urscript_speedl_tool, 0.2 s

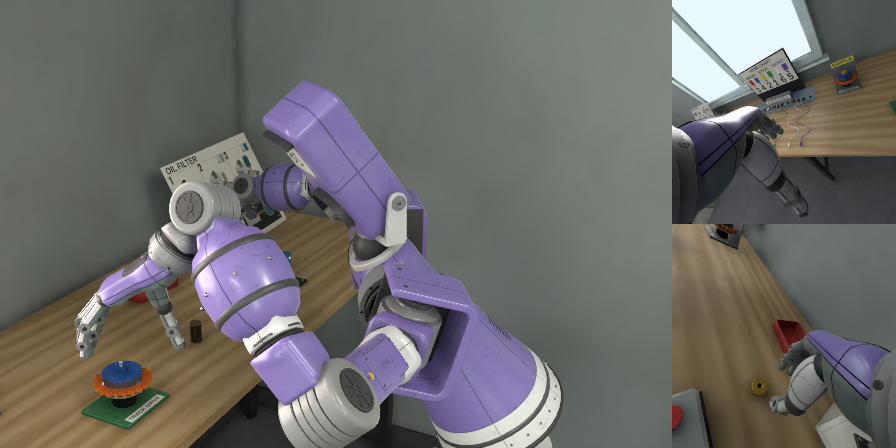R -309 869 1947, 0 100 0, -98 0 -20, 42, tips 15 19 124, 24 75 126, 6 75 125, -10 40 66. L -265 556 990, 0 100 0, 100 0 7, 96, tips 15 12 123, 21 -106 124, 4 -106 125, -13 -107 122. Base. Camera 933, 0 36 93, 100 -1 0

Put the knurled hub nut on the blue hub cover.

speedl(in_tool([0.037, 0.002, 0.043, 0.00, 0.00, 0.00]), a=5) # right
rq_move(144) # right
set_thumb([0.000, 0.000, 0.000]) # right
set_index([0.000, 0.000, 0.000]) # right
set_middle([0.000, 0.000, 0.000]) # right
set_ring([0.000, 0.000, 0.000]) # right
speedl(in_tool([0.000, 0.000, 0.000, 0.00, 0.00, 0.00]), a=5) # left
rq_move(0) # left
set_thumb([0.000, 0.000, 0.000]) # left
set_index([0.000, 0.000, 0.000]) # left
set_middle([0.000, 0.000, 0.000]) # left
set_ring([0.000, 0.000, 0.000]) # left
set_base([0.000, 0.000, 0.00])
